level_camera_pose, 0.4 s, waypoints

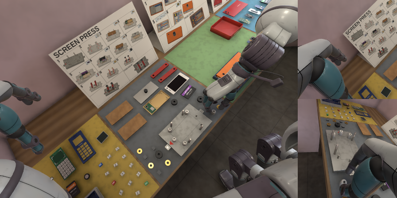R 215 599 267, 7 98 -18, -98 4 -18, 14, tips 22 34 153, 23 83 155, 9 54 93. L -313 322 131, 0 100 0, 43 0 -90, 119, tips 21 14 152, 30 -130 154, 6 -130 154. Camera 648, -9 88 47, 99 10 0
R554650317507598482402504482014t500500500i500500500m500500500 L422581283500600500543500410119t500500500i500500500m500500500

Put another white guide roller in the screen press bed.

R554649317501600497401501490015t500501500
